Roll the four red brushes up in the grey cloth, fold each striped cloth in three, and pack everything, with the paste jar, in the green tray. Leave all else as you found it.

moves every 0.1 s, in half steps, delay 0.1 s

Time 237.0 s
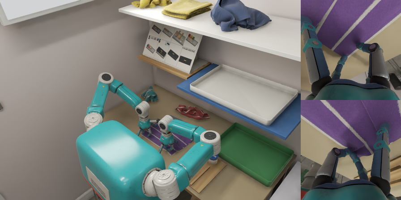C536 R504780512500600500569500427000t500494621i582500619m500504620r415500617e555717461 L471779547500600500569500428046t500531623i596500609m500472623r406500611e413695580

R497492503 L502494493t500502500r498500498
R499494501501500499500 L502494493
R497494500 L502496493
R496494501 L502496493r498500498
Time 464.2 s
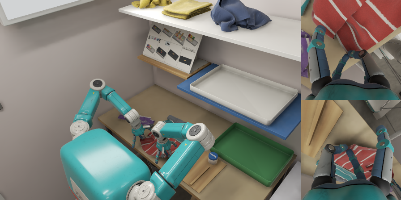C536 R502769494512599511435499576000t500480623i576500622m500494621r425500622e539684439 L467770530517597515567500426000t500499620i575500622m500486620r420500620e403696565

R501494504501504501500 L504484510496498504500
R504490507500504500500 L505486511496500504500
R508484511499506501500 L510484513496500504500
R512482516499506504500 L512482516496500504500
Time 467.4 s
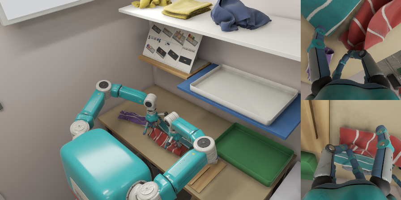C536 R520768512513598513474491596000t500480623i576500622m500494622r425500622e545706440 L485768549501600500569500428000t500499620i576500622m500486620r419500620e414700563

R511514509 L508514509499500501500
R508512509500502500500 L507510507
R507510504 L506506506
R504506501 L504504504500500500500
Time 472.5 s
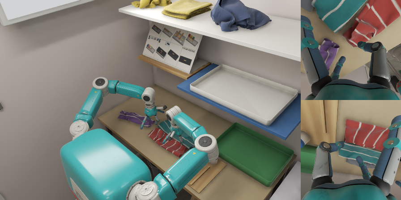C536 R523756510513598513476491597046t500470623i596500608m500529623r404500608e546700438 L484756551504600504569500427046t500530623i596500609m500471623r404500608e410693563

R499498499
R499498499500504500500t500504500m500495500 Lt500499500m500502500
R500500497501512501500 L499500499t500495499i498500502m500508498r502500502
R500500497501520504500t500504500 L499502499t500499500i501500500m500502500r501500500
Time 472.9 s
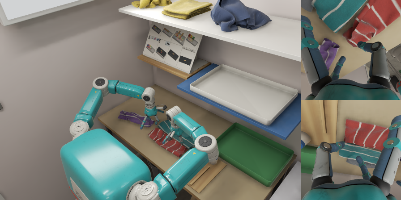C536 R523757510513598512480490597040t500473623i596500608m500527623r404500608e546700438 L484757551504600504569500427043t500528623i596500609m500473622r404500609e410693563

R500500497503528506500t500504499i499500501m500494498r501500501 L499504499m500498501
R499502499503534506500t500501500i501500500m500499500r500500501 L499504499499500499500m500496501r499500499
R499502499501534504500 L499502499r497500497
R500502497501534504500m500502501 L497502500i501500499m500499500r497500497
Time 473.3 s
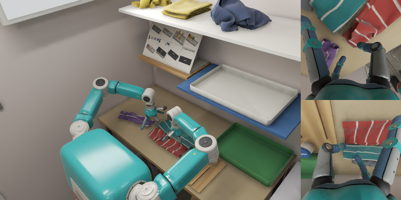C536 R523758510512599511503489599035t500475623i597500608m500524623r403500608e546701438 L484758551505600503569499427044t500529623i595500609m500472623r406500611e410694563

R500502497503534506500 L499504499r497500497
R500502497503534506500r499500499 L499504499497500500500
R500500497503534506500r498500498 L499502499
R500500497503534506500 L497502500
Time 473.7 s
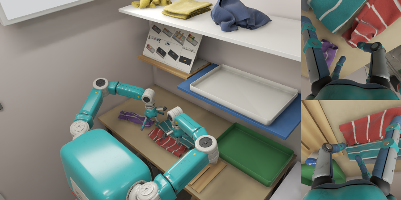C536 R523759509510599510530488595036t500475623i595500609m500525623r405500610e546702438 L484759551505600502569498427044t500529623i595500610m500471623r406500611e410695563

R500502497503534506500 L497504497
R500502497503534506500 L499504499
R500502497503534506500 L497504500499500499500
R500502497503534506500 L497504500
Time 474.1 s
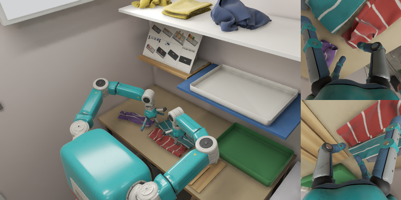C536 R523760509508599509554488583036t500475623i595500609m500525623r405500610e547702437 L483761551505600502569498427044t500529623i595500610m500471623r406500611e409696564

R500502497501534504500 L499502499
R500502497501534504500 L499502499499500499500
R500502497503534506500 L499504499
R500502497503534506500 L499504499
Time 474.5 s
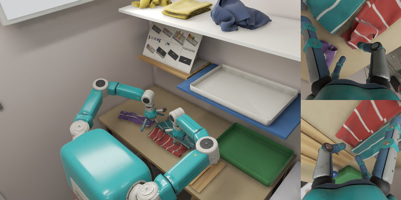C536 R524761509506599509574489566036t500475623i595500609m500525623r405500610e547703437 L483762551506600501569496427044t500529623i595500610m500471623r406500611e409697564

R500500497503534506500 L499504499
R500502497503534506500 L497504497497500500500
R500504497500534506500 L497504497
R500504497500534506500 L497502500
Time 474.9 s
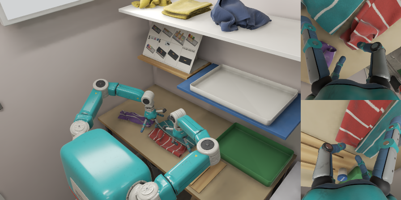C536 R524762508504600509589492545036t500475623i595500609m500525623r405500610e548704436 L483764550506600499569495428044t500529623i595500610m500471623r406500611e409697564

R500504497501534504500 L497502500
R500506497501536504500 L499504499
R500506497499536504500e499498501 L499504499499500499500
R500506497499534504500 L499504499
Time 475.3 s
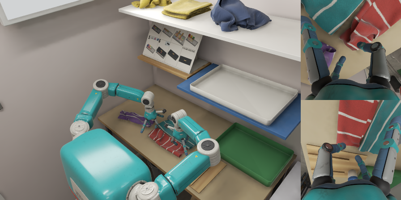C536 R524764508503600508598496519036t500475623i595500609m500525623r405500610e548705436 L483765550506600499569495428044t500529623i595500610m500471623r406500611e409698565

R499504499500534506500 L499502499
R500506497500534506500 L499502499
R500506497501534504500 L499504499499500499500
R500506497501534504500 L496504499
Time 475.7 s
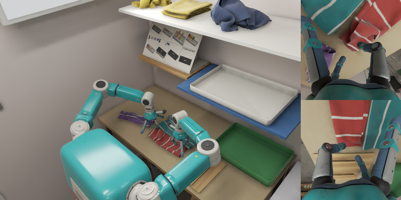C536 R524766508501600508600500493036t500475623i595500609m500525623r405500610e548705436 L483767550507600498569494428044t500529623i595500610m500471623r406500611e408699565

R500506497500534506500 L496502499
R500506497499534504500 L499504499499500501500
R500506497499534504500 L499504499497500500500
R499506499500534506500 L499504499
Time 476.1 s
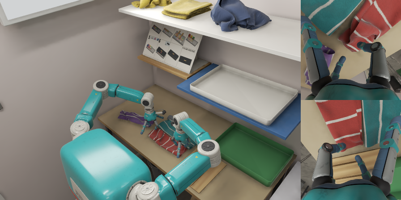C536 R524768507499600507594503467036t500475623i595500609m500525623r405500610e549707436 L483768550507600497569493428044t500529623i595500610m500471623r406500611e408700565

R500506497501534504500 L499502499
R500506497500536503500 L499504499
R500506497499536504500 L499504499499500499500
R499504499500532506500 L499502499
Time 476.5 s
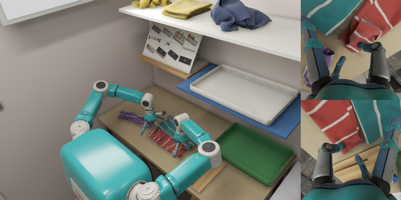C536 R525770507497600507582506443036t500475623i595500609m500525623r405500610e549708435 L483769550508600496569492428044t500529623i595500610m500471623r406500611e408701565

R500504497501528504500 L499502499
R500502497500524503500
R499502499500518503500 L499500499
R499500499500510503500 L497500500
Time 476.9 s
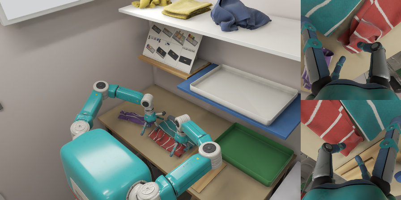C536 R525771507496600508570509429036t500475623i595500609m500525623r405500610e550709434 L483770550508600496569492428044t500529623i595500610m500471623r406500611e408701565

R499498499500504500500
hold
hold
hold
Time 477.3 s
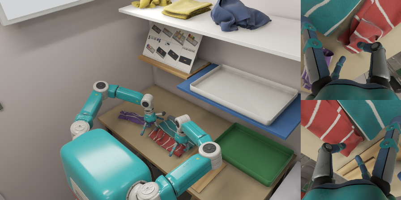C536 R525771507496600508569509428036t500475623i595500609m500525623r405500610e550709434 L482770550508600496569492428044t500529623i595500610m500471623r406500611e408701565

R499502499 L500502497
R499506499 L499508499
R499512499 L499514499
R499516499 L499516499
R499518499 L500518497
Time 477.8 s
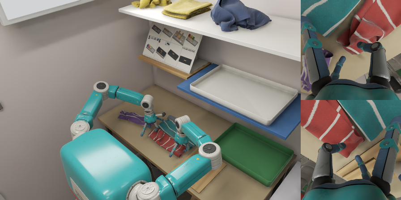C536 R525773507496600508569509428036t500475623i595500609m500525623r405500610e550710435 L482773550508600496569492428044t500529623i595500610m500471623r406500611e408703566

R499518499 L499520496
R499518499 L497520497
R497516500 L499518499
R497514500 L499516499
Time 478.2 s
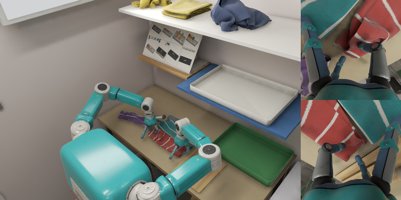C536 R525778507496600508569509428036t500475623i595500609m500525623r405500610e550713435 L482778550508600496569492428044t500529623i595500610m500471623r406500611e409705566

R499512499 L499514499
R499510499 L499510499
R499506499 L499506499
Lt500500501
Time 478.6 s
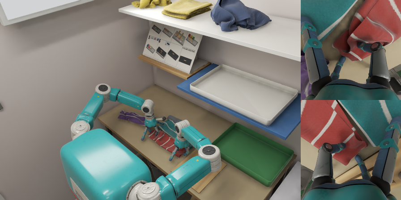C536 R525781507496600508569509428036t500475623i595500609m500524623r405500610e550714435 L482781550508600496569492428044t500529623i595500610m500471623r406500611e409707566

hold
L499502499
hold
Rt500503500i501500499m500498501 L499502499497500500500t500495500m500503501r497500498
R497502503t500504500m500497501 L500502497t500494500
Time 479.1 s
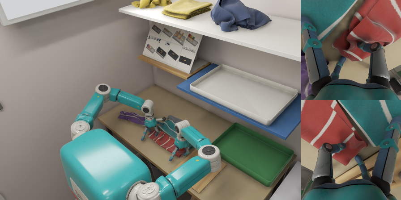C536 R525781507496600508569509428036t500475623i595500609m500524622r405500610e549714435 L482781550508600496569492428044t500529624i595500610m500472622r406500611e409707566

Rt500504501m500496501 Lt500494500m500504501
R496504504t500504500 L501504496t500494499m500505500
R494504506t500505500m500495500 L503504494t500494499
R493506507t500506500m500494500 L504506493t500494500
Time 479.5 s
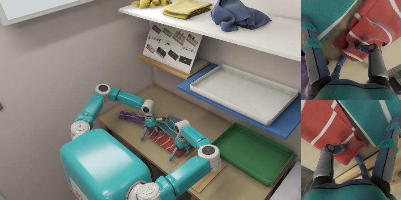C536 R524780507496600508569508428031t500480623i595500610m500525624r405500610e549714436 L482781550508600496569492428037t500521623i595500610m500472623r404500609e410707566

R491506505t500505500 Lt500495500m500506500
R491508505t500505500m500493499 L504506493t500495500
R491508505t500505500m500492499 Lt500494500
R491508505t500505500 L504508493t500495500m500502500
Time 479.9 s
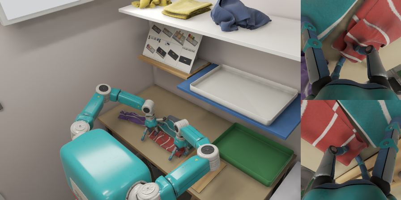C536 R524780508497600508569508428025t500487623i595500610m500525624r405500610e548714437 L483781549507600496569492428032t500515623i595500610m500470624r404500609e410707566

R491508505t500505500 L504508493t500494500m500502499
Rt500505500 Lt500494499
R491510505t500505500m500491499 L503508494t500494499m500502499
Rt500506500m500496499 Lt500494500m500501500
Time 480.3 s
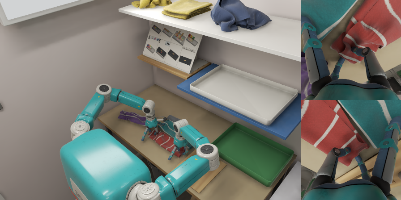C536 R523780508497600507569507428020t500493624i595500610m500526625r405500610e548714437 L484781548507600496569492428028t500509623i595500610m500467623r404500609e411707565

Rt500506500 Lt500495500m500501500
Rt500506499 Lt500495500m500501500
R494508503t500504497m500489496r499500499 L499506499t500494500m500501500
R494504503t500508493i499500501m500479492r501500501 L499504499t500496497i501500499m500507498
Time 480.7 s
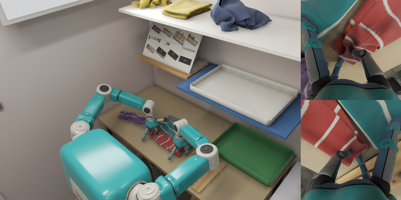C536 R523780508497600507569507428014t500499623i595500610m500527624r405500610e548714438 L484781548508600496569492428025t500503624i595500610m500465623r404500609e411707565

R496500501t500512490i496500503m500472487r504500503 L497500500t500490493i499500501m500518495r504500503
R499492501t500511491i494500505r506500505 L497496500t500486489i496500503m500527491r505500504
R499486499i494500504r506500504 L499488499t500488491i494500505m500522492r505500504
R499482499i495500504r505500504 L499482499t500491494i494500504m500515494r505500504
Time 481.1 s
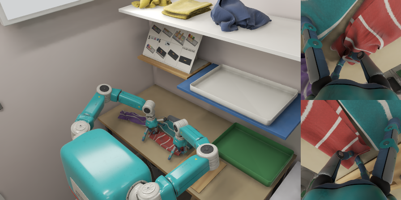C536 R523780509496600508569509428000t500502620i591500613m500516621r409500613e548714437 L484781548508600495569491428001t500494618i592500612m500479619r407500611e411707565

R499482499i494500504r506500504 L499480499t500490494i495500504r505500504
R499480499i494500504r506500504 L499480499i494500504r506500504
R499480499i496500502r504500502 L499480499t500489493i494500504m500516493r506500504
R501480499i497500502r503500502 L500480500i496500503r506500504e501486499
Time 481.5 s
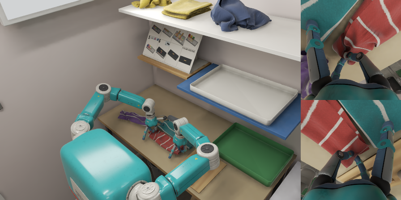C536 R522777509496600508569509428000t500502620i584500618m500516621r416500618e548712437 L484777548508600495569491428001t500493619i586500617m500479620r413500616e410705565

R501484499i497500501r503500501 L500484500i496500502m500517492r506500503
R499490499i497500502r503500502 L499490499i498500501r506500503
Li499500500m500518492
Ri497500501r503500501 Li498500501r505500502
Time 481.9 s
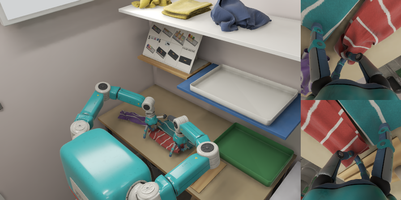C536 R523774509496600508569509428000t500502620i580500620m500516621r420500620e548710437 L484775548508600495569491428001t500493619i581500619m500479621r421500620e410703565

Ri499500500r501500500 Li497500501
Li496500502
R499496499i498500501r502500501 L499496499m500518491
R499490499503500500500i497500501r503500501 L499490499500500497500i497500501
R500484497507500502500 L497482500499500493500
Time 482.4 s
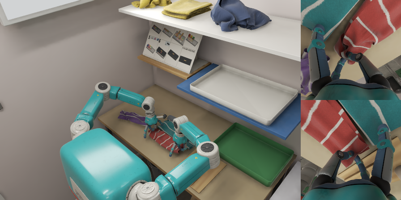C536 R522774509496600509569509428000t500502620i577500621m500516621r423500621e548710436 L484774548509600495569491428001t500493620i577500621m500479621r425500621e409703565

R499478496510502502500i498500501r502500501 L496476499496500490500i498500501
R496472496511502503500 L496472496493498487500
R496470496514500503500 L494470497493498487500
R497472494514500503500 L494468497495500486500
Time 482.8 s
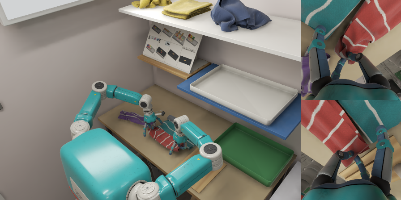C536 R522769508494598518568517429000t500502620i576500622m500516621r424500622e551708432 L483769548517598491568482429001t500493620i576500622m500479621r425500621e403701566

R497472494514502503500 L496470499495500486500
R496474496513502504500 L496474499493498487500
R496478496513502504500 L494478497493498487500
R497480494514502503500 L494478497493498487500
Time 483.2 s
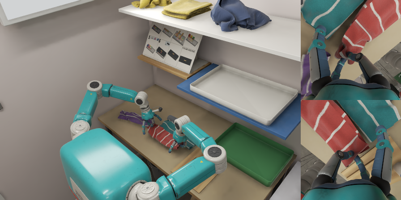C536 R522764508491596527566526430000t500502620i575500622m500516620r425500622e554707427 L483763547527595487566472431001t500493620i575500622m500479621r425500621e397701567

R497480494514502503500 L494480497493498487500
R497480494513502504500 L494482497493498487500
R497482494513502504500t500511492 L494480497493498487500
R496482496513502504500 L494480497493500487500
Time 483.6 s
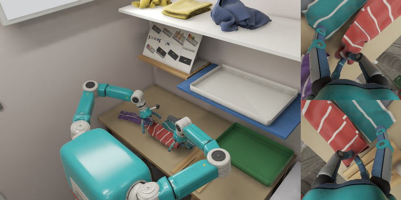C536 R521760507489592537565535432000t500502620i575500622m500516620r425500622e557707421 L482759547537591483564462433001t500493620i575500622m500479621r425500621e390701567

R497482494511502503500 L494484497495500489500
R496484496508500503500e506492483 L494486497496498490500
R497488497507500502500 L496488499496498493500
R497492497504502501500 L496490499496500496500
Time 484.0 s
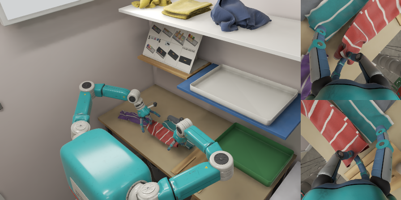C536 R520757506487589544563541434000t500502620i575500622m500516620r425500622e558706418 L481757546544588480561455435001t500493620i575500622m500479621r425500621e386701567

L499494499497500497500
R499496499501500501500
hold
hold
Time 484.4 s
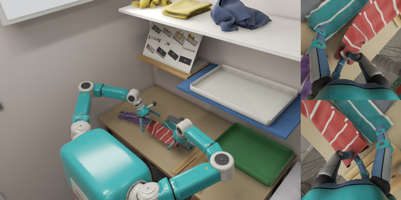C536 R520757506486588545562543435000t500502620i575500622m500516620r425500622e558706417 L481756546545587479561453436001t500493620i575500622m500479621r425500621e385701567

hold
B501500499
B508500490
B521500474
R506502500 B533498456
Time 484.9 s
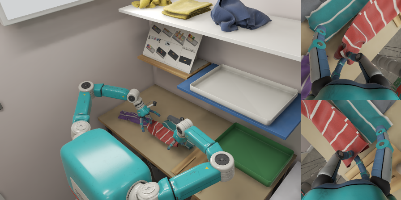C536 R523756506487588545561543434000t500502620i575500622m500516620r425500622e561706416 L484756547545587478560453435001t500493620i575500622m500479621r425500621e392701571

R507502499500500500500 L506500500 B543497442
B549496438
L503498500 B550494445
B545492456
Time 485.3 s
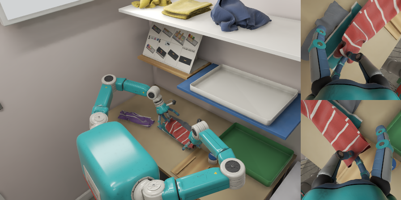C536 R551757500497588547548543423000t500502620i575500622m500516620r425500622e570706403 L521756547539587470546453425001t500493620i575500622m500479621r425500621e438701590

B536491475
L494494500 B523489497
R493494501 L490492501
hold
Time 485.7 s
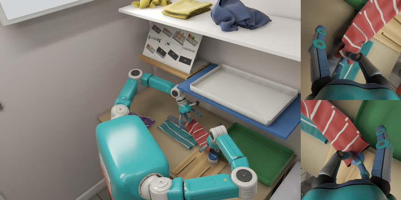C536 R568757495501588547539543418000t500502620i575500622m500516620r425500622e576706401 L543756546535587466538453420001t500493620i575500622m500479621r425500621e455701596

L494496500
hold
hold
hold
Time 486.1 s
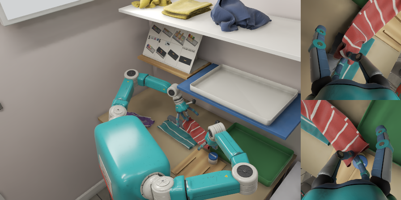C536 R566757498500588547541543420000t500502620i575500622m500516620r425500622e576706402 L540756548537587467540453421001t500493620i575500622m500479621r425500621e453701595

hold
hold
hold
hold
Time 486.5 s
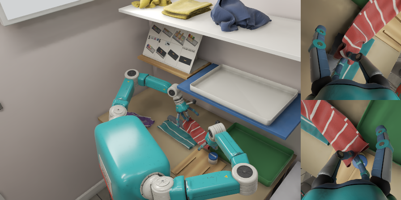C536 R566757498500588547541543419000t500502620i575500622m500516620r425500622e576706401 L540756548536587467540453421001t500493620i575500622m500479621r425500621e454701595

B500500500
hold
hold
hold
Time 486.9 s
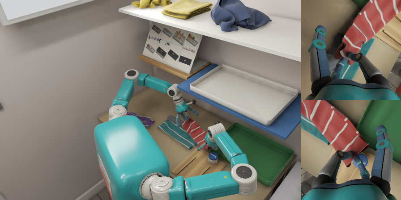C536 R565756497501588547541543419000t500502620i575500622m500516620r425500622e575706401 L539756547537587467539453421001t500493620i575500622m500479621r425500621e453701595

hold
R497496500
hold
L497498500
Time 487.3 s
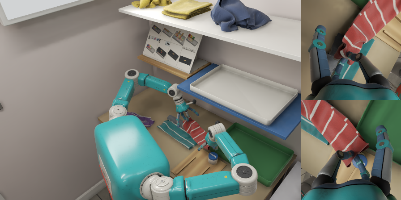C536 R566757498500588547541543419000t500502620i575500622m500516620r425500622e576706401 L540756547536587467539453421001t500493620i575500622m500479621r425500621e454701595

hold
hold
hold
R509498497 L506496497
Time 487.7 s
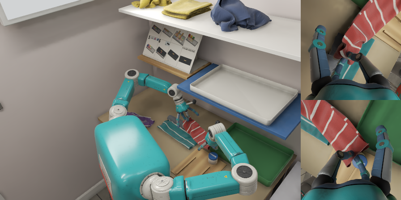C536 R566757498500588547541543419000t500502620i575500622m500516620r425500622e576706401 L540756547536587467539453421001t500493620i575500622m500479621r425500621e454701595

R517496495500498500500 L514496495500498497500
R527496491 L523496489500496497500
R534496489501498499500 L529496486500496497500
R538496488 L531496484501496496500
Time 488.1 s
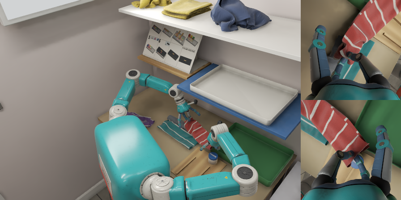C536 R570757496500588547542543420000t500502620i575500622m500516620r425500622e576707399 L544756546538586467540453422001t500493620i575500622m500479621r425500621e458702594

R544494488503498500500 L534496484501494496500
R546496487503498500500 L537494484501494496500
R546496484501496499500 L539496482501496496500
R544496485501496499500 L537496481499496496500
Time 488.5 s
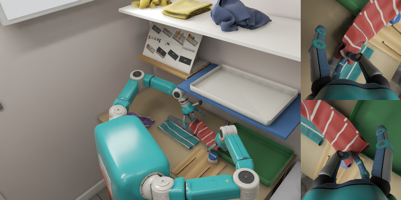C536 R580756494499588548543544421000t500502620i575500622m500516620r425500622e576708396 L552756543542586470542452423001t500493620i575500622m500479621r425500621e465702592

R544496485 L536496482499496496500
R546496484501498499500 L534496481501496496500
R546496484 L536498479501494496500
R544498482503498500500 L539496480501494496500
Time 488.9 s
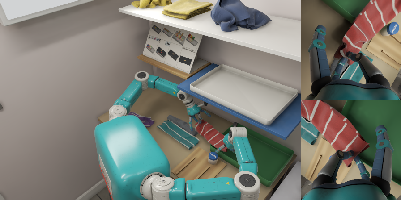C536 R591756491499587549545544423000t500502620i575500622m500516620r425500622e576710394 L560756539545584471543451424001t500493620i575500622m500479621r425500621e473703589

R544498482503498500500 L537496481500496494500
R546496484501498499500 L536496479500496494500
R544496485501498499500 L536498479501496496500
R543498484501496499500 L536498479500494497500
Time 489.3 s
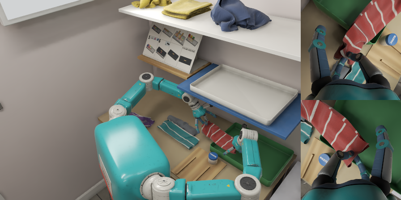C536 R601756488498586550547545424000t500502620i575500622m500516620r425500622e576712393 L569755535549583473544450426001t500493620i575500622m500479621r425500621e480704584

R543498481500496497500 L537496478500494497500e530496477
R546498481499498493500 L540496478499496499500
R548498481497498491500 L543496475497496497500
R554500478496496490500 L546498473496496499500
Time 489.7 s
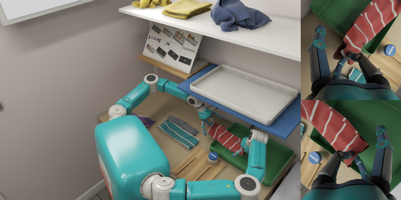C536 R611756484500587550550544425000t500502620i575500622m500516620r425500622e577713394 L578756530551582474546449428001t500493620i575500622m500479621r425500621e488705578

R556498477496496490500 L547496471497496500500
R557498476496498490500 L549496470497496500500
R554500476496498490500 L549496470499496499500
R553502477496496490500 L547498471497494500500
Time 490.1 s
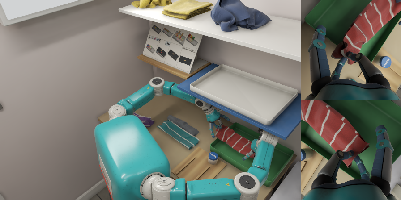C536 R624757479504588547554538425000t500502620i575500622m500516620r425500622e577713397 L589756524552581474548447430001t500494620i575500622m500479621r425500621e497707569

R550502477496496490500 L543498473496494499500
R543502481496498490500 L537500475
R537500484495498489500 L533500479499496499500
R529502486495496489500 L527500482497496500500
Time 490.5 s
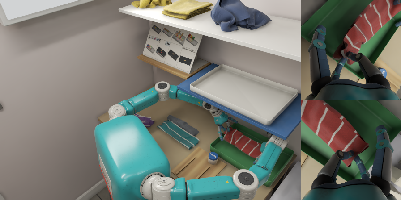C536 R634758474509589545559531426000t500502620i575500622m500516620r425500622e576714401 L598756518553581474550445433001t500494620i575500622m500479621r425500621e503709560

R521502488496496490500 L519500488497496500500
R511504495493498493500 L510502493497496500500
R504506499489498494500 L503506497499498501500
R499512501485496495500 L499516499500500506500
